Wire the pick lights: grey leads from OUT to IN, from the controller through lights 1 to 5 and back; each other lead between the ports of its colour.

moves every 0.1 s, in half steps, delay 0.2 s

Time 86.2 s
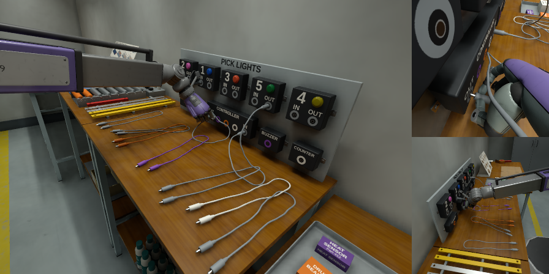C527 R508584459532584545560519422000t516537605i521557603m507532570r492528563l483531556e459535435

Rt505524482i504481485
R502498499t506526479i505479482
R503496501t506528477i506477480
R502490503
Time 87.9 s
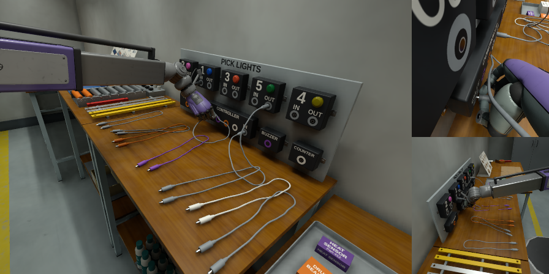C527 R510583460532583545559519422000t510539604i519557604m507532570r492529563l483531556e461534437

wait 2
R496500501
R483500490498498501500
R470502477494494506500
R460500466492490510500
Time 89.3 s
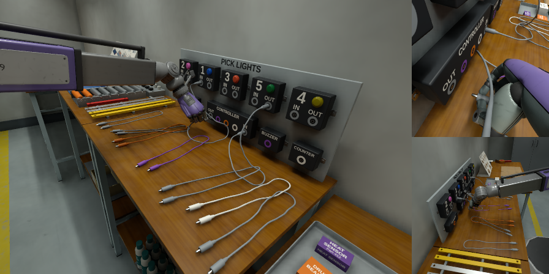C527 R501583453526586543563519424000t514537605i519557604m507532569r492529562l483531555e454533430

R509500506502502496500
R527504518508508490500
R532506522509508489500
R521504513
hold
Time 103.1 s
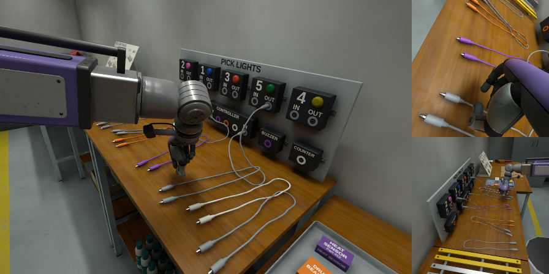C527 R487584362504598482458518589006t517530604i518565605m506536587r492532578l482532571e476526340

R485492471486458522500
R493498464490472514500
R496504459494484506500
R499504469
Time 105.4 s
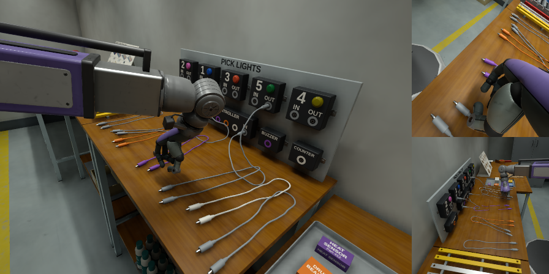C527 R479583369497596473431517570006t517530604i518565605m506536587r492532578l482532571e477527361

B512527501
B505512500
hold
hold
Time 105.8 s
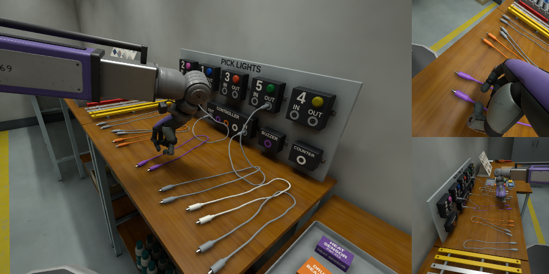C527 R473583386497596473430518570006t517530604i518565605m506536587r492532578l482532571e473527374

hold
hold
hold
hold
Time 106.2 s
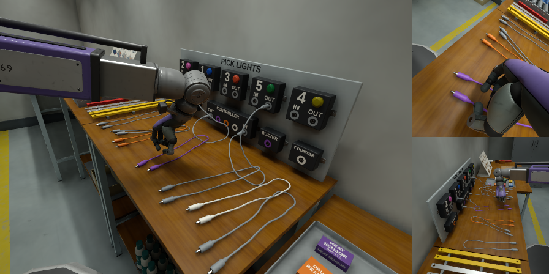C527 R473583385497596473430518570006t517530604i518565605m506536587r492532578l482532571e473527374

R491512490t500502500i500499500
R482528481500502500500t500502499i500498499
R477542477t501507497i501493497m500499497r500499497l501500498
R478546478500502500500t500501500i500499500m500501500r500500499l501500500
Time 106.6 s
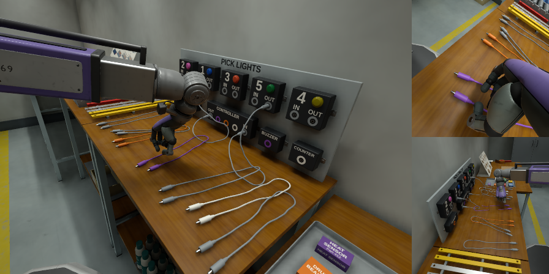C527 R472586383497596473431518570004t517531604i518565605m506536587r492532578l482532571e472529372

R485542486t501504498i501495498m500500499r500499498l501500499
R492536491t500498501i500502501m500501502r500500501l500500501
R496528498i500501501
R497524499
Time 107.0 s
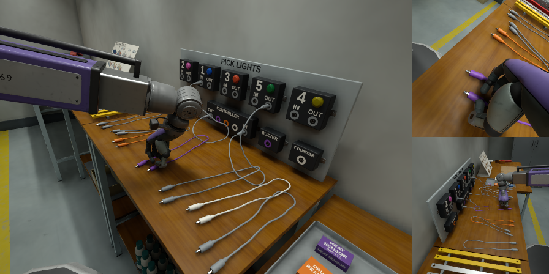C527 R469594380497596473431517571000t518535602i519561603m506536586r492531577l482532570e469536370

R499514498
R501508497
Rt500501500i499501502
Rt500505501i500498502
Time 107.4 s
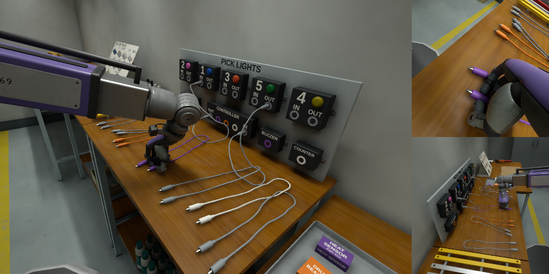C527 R469597381497596473431517571001t518533603i519561602m506536587r492531578l482532570e469538370

hold
Rt500500501i500500502
Rt501509494i501493497m500499498r500500498l501500499
Rt502519487i503485490m500498496r500499496l501499497
Rt504526480i505479483m500498496l502499496
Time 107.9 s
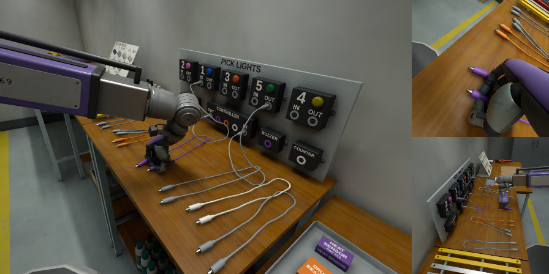C527 R469597380497596473431517571000t518534604i519559602m506536587r492531578l482532570e469538370

Rt504525482i505480484m500498496r500499496l502499496
Rt504526482i505479484m500498496r500499496l502500496
Rm500498496r500499496l501499496
Rm500499496r500499496l501499496
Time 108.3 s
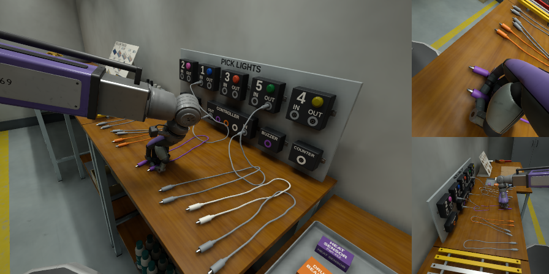C527 R469597380497596473431517571000t518537603i519557601m507534582r492530574l483531566e469539369

Rt504525481m500499496r500499496l501499496
Rm500499496r500499496
Rm500499496r500499496l501500498
Rm500499496r500499496l500501498
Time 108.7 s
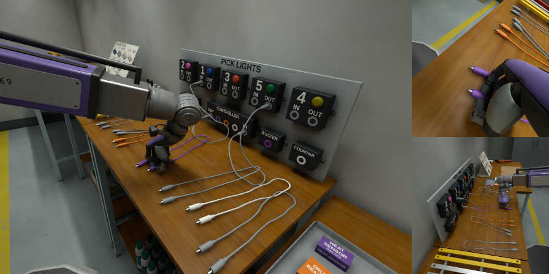C527 R469597380497596473431517571000t518537603i519557602m507533577r492529570l484530561e469539369

hold
R500494500m500500497r500500497l500501499
R502478499
R507464496502510499500
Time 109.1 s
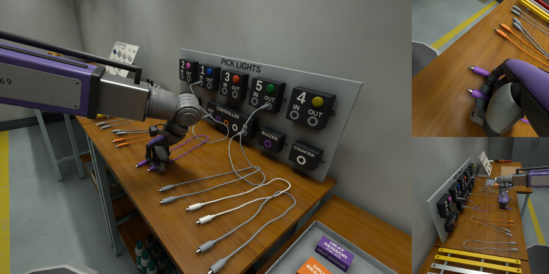C527 R469597380497596473431517571000t518537603i519557602m507532573r492528566l483530558e469538369

R513462491504526499500t503522483i504481486m500500497r499500497l500500499
R524470486509542499500t502518487i503485490m500500496r500500496l500500497
R536482478511554498500t501514491i502488493
R545488474511560495500t502512492i502489494m500500499l501500499
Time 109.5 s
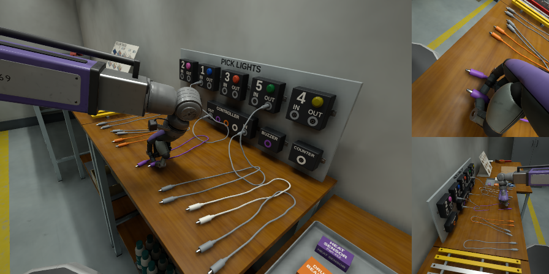C527 R470591379495597475439516578000t518537604i519557602m507532570r492528565l483531557e469533365

R549494472510564493500t502514491i502488493l501500501
R550494474510566493500t503516489i502485490m500501501r499501500l501500502
R549492476509566496500t503519486i504483487
R550488478506566498500t504521484i505481485
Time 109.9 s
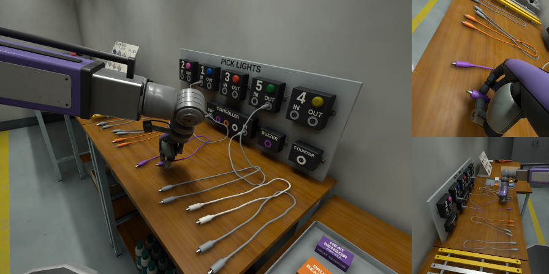C527 R479589375489598486475511596000t517537604i519558603m507532568r493528562l483531555e470532352

R550486481506566501500t504523482i505480483
R550484481506566501500t505526479i506478481
R548484482508566502500
R549482484508566502500
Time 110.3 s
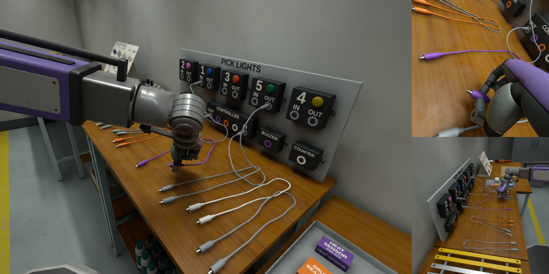C527 R489587372485599496519507598000t517537604i519557602m507532569r492529564l483531556e470531343

R548480485508566502500i505479482
R547480488510566501500
R547480488511566502500
R547480490512566499500
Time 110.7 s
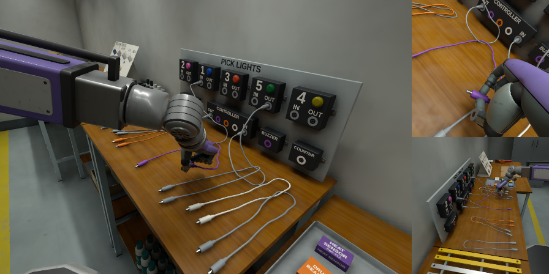C527 R498584369484598508559503581000t517537604i519557602m507532570r492529564l483531556e468529339

R548480492512566499500
R545482496511566498500
R545484499512564497500
R544484501511564495500
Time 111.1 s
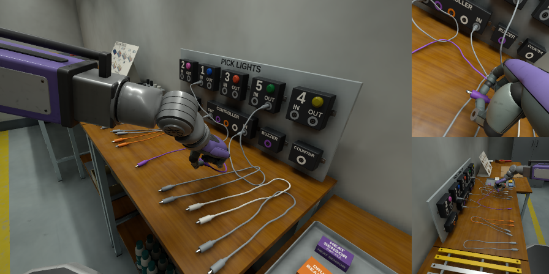C527 R508580368490597523588498548000t517537605i520557602m507532570r492529564l483531556e465528340

R544486504510566493500
R541488511509566492500
R539492515509566489500
R537492519508566487500
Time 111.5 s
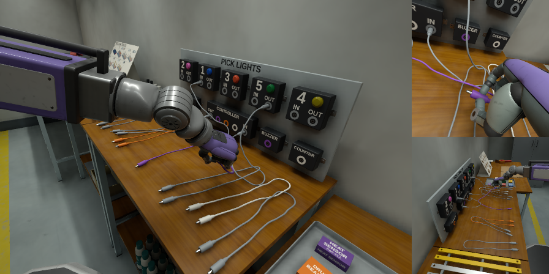C527 R517577368504595531600494506000t517537604i520557602m507533570r492529564l483531556e463528346

R531494525508566487500
R526494531507564486500
R522496536505564482500
R525500541504564481500
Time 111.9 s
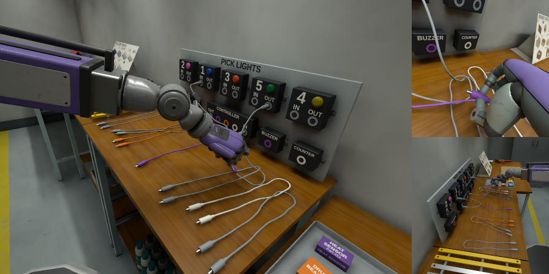C527 R524576372524592531592488463000t517537604i520557602m507533570r492529564l483531556e461530360

R531504549502562482500
R547512560500548486500
R567522568499526491500
R577530568
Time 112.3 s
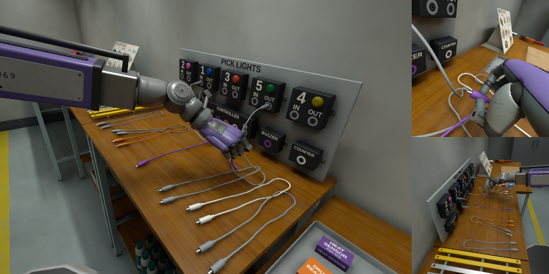C527 R531576379545587520568481429000t517537604i520557602m507533570r492529564l483531556e466535380

R572528560t505527477i505478481
R557520546500500500500
R541514533
R526508521t504524481i504480485
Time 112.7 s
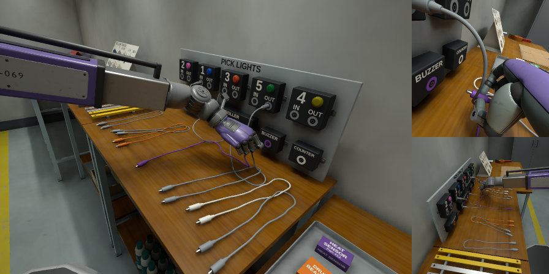C527 R545581392548586516563479425000t517537605i520557602m507533570r492529564l483531556e480540393

Rt503520486i503484489m500499499r500500498l500500499
R502498503t503516489i503487492
Rt503514491i502488493
Rl501500501
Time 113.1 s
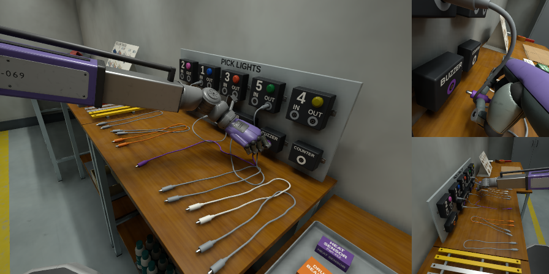C527 R549583396548586516563479425000t516537605i520557603m507532569r492529563l483531555e483542395

R500500500
R511504505502504499500
R522506512503506498500m500501501r499500500l501500502
R526504517503506498500
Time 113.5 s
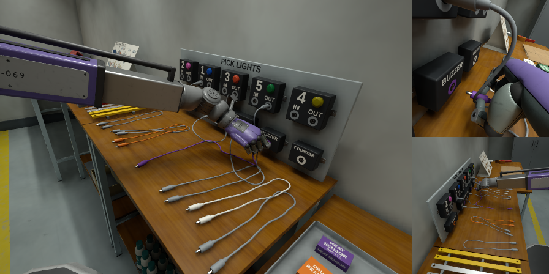C527 R549583396548586516563479425000t516537605i520557603m507532569r492529562l483531555e484542396

R522502514
R514498510
R509498506
R506498506
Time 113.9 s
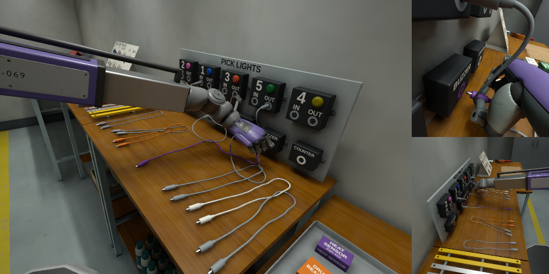C527 R554584399549585516560480423000t516537605i520557603m507532570r492528563l483531556e488543399

R505498504
R504498502t504517489i503485490
Rt504520486i503483488
R501500502t505522484i504481486
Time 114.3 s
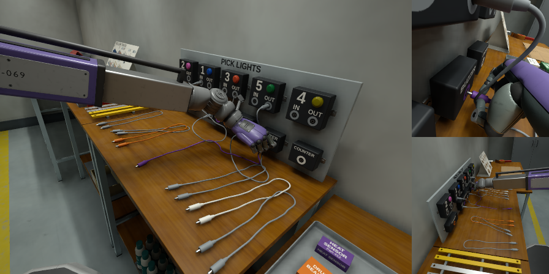C527 R555584400550585516560480422000t516537605i520557603m507532570r492528563l483531556e489543400

Rt505525481i505480483
Rt506527479i505478481
R501496504t506527477i505478480
R500492507i506478480
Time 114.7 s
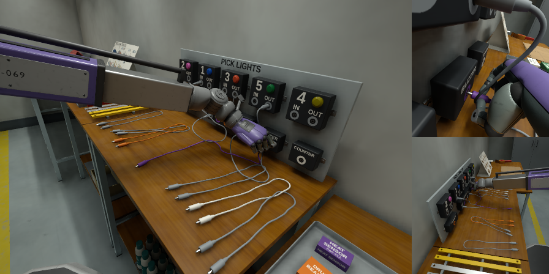C527 R555584400550585516560480422000t515537604i519557603m507532570r492528563l483531556e489543400

R501490512
R502492513
R506494516
R511496519
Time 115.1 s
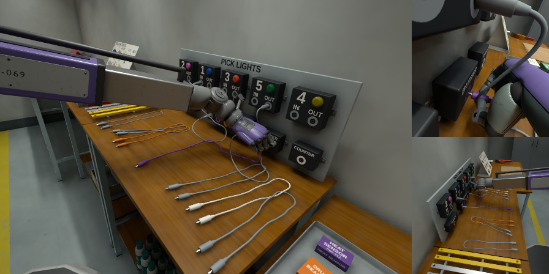C527 R555583400550585516560480422000t514538605i519557603m507532570r492528563l483531556e490542401

R512498521
R511500519
R506502516
hold
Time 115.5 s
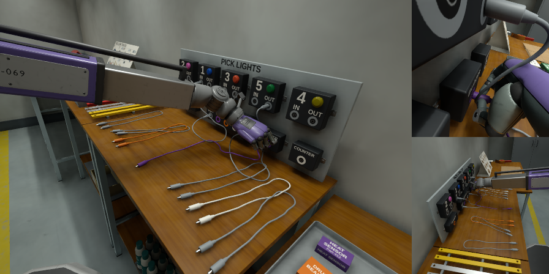C527 R556583402550585515559480422000t514538604i519557603m507532570r492528563l483531556e491542403

hold
R502500506
R499498498
R497498495
hold
